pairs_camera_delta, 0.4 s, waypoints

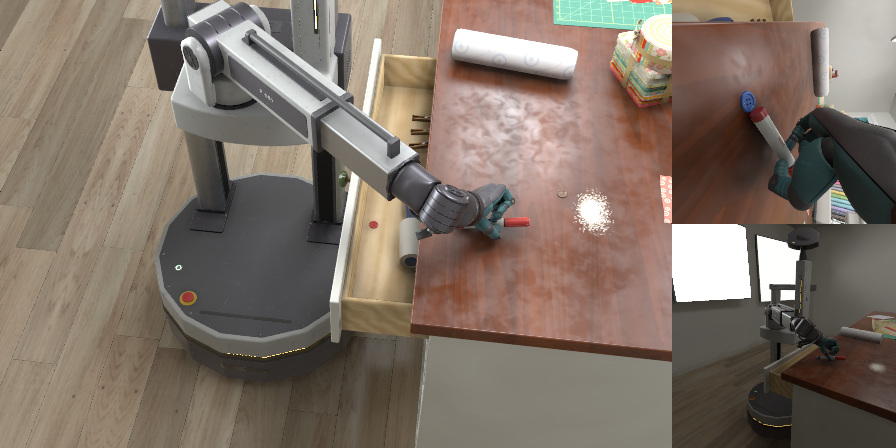R 325 3 1716, 65 55 52, 16 -77 62, 0, tips 18 33 104, 19 61 104, 7 33 76, -8 29 69, -17 31 61. Camera 2259, -2 -63 -78

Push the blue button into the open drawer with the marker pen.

position x=-41 y=-4 z=+4 rotation rx=+0.1 ry=-0.2 rz=+0.1 thumb thumb_x=+0 thumb_y=+2 thumb_z=-1 index index_x=+1 index_y=-4 index_z=-2 middle middle_x=+0 middle_y=+0 middle_z=+0 ring ring_x=+0 ring_y=+0 ring_z=-1 little little_x=+1 little_y=+0 little_z=+1
